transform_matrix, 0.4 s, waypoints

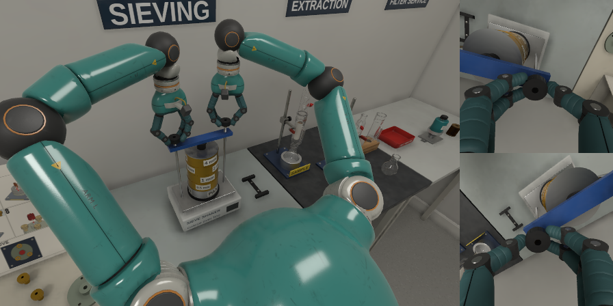R 453 -87 347, -1 1 -100, 51 86 1, 23, tips 0 -20 145, 12 20 146, -12 20 146. L 455 76 332, 0 0 -100, -22 98 0, 23, tips 0 20 145, 12 -19 146, -12 -20 146. Base. Camera -99 218 729, 67 -39 -63, -48 -88 4
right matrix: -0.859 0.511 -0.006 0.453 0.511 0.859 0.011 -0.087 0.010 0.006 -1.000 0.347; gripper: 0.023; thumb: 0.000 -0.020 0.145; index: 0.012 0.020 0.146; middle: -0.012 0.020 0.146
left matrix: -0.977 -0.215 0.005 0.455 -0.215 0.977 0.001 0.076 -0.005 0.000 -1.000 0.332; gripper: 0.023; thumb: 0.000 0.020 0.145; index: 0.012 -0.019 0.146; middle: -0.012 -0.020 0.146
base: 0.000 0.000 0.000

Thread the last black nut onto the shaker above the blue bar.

right matrix: -0.859 0.511 -0.006 0.453 0.511 0.859 0.011 -0.087 0.011 0.006 -1.000 0.338; gripper: 0.008; thumb: 0.000 -0.007 0.139; index: 0.012 0.009 0.143; middle: -0.012 0.009 0.143
left matrix: -0.977 -0.212 0.002 0.454 -0.212 0.977 0.001 0.075 -0.002 0.001 -1.000 0.332; gripper: 0.009; thumb: 0.000 0.008 0.140; index: 0.012 -0.007 0.142; middle: -0.012 -0.011 0.143
